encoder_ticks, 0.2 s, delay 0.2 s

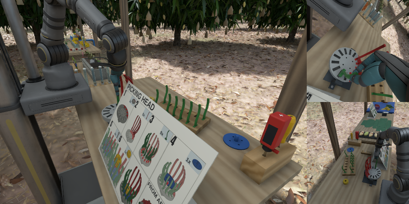R joints 60 22 -4 103 19 75 -146, 248 -293 205, -5 -20 -98, 26 94 -20, 0, tips 13 31 105, 13 47 106, 6 37 54. Torso joints 591. Base. Camera 72 -899 479, 44 77 -46, 87 -49 0
2728,2300,2003,3222,2263,2899,384,0,13,31,105,13,47,106,6,37,54,591,0,0,2048

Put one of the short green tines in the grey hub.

2729,2307,2003,3222,2264,2893,381,0,14,39,101,15,38,102,6,37,54,591,0,0,2048
